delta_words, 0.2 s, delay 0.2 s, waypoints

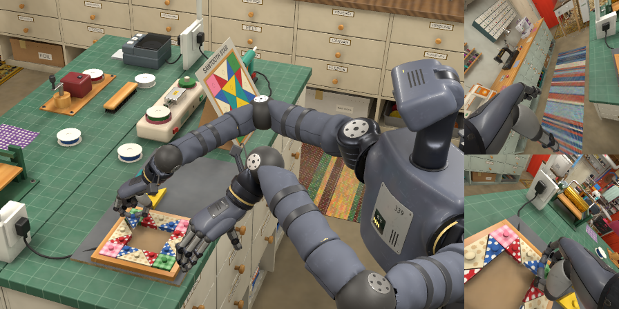R -259 1150 1406, 0 100 0, -99 0 15, 2, tips 18 34 106, 19 58 108, 7 44 63, -10 42 56, -22 42 51. L -36 893 984, 0 100 0, 94 0 35, 96, tips 15 12 123, 21 -106 124, 4 -106 125, -13 -107 122, -28 -104 102. Camera 2064, 1 56 83, 100 -1 0

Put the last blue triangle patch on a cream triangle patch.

R down 4 away 1 cw 2 tipleft 1 close 2t501508496i501491495m500500500r500500500l500500500 L down 1 tipaway 0
